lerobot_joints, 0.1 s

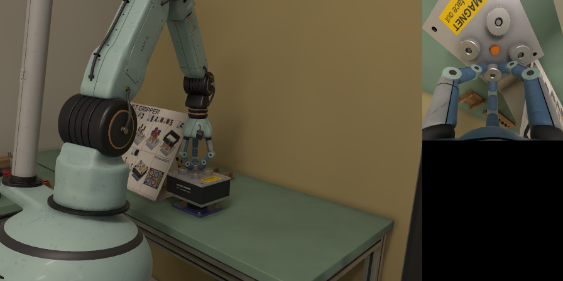R joints -17 18 117 -4 36 -90, 390 129 124, 1 1 -100, -34 94 1, 23, tips 0 -19 145, 17 10 146, -18 10 145. Torso joints 268. Base. Camera -477 -728 472, 72 66 -22, 68 -73 5
{"j1.pos": -17.5, "j2.pos": 18.3, "j3.pos": 117.5, "j4.pos": -3.6, "j5.pos": 35.8, "j6.pos": -89.8, "grip.pos": 16, "thumb_x.pos": 0.0, "thumb_y.pos": -18.8, "thumb_z.pos": 145.5, "index_x.pos": 16.7, "index_y.pos": 9.5, "index_z.pos": 145.8, "middle_x.pos": -17.9, "middle_y.pos": 10.5, "middle_z.pos": 145.3, "t1.pos": 267.9, "forward.pos": 0.0, "left.pos": 0.0, "turn_left.pos": 0.0}

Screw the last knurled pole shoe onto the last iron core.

{"j1.pos": -17.4, "j2.pos": 18.6, "j3.pos": 117.3, "j4.pos": -3.5, "j5.pos": 35.9, "j6.pos": -63.1, "grip.pos": 6, "thumb_x.pos": 0.0, "thumb_y.pos": -7.3, "thumb_z.pos": 140.1, "index_x.pos": 2.5, "index_y.pos": 1.6, "index_z.pos": 138.8, "middle_x.pos": -4.0, "middle_y.pos": 1.2, "middle_z.pos": 137.7, "t1.pos": 267.8, "forward.pos": 0.1, "left.pos": 0.2, "turn_left.pos": 0.0}
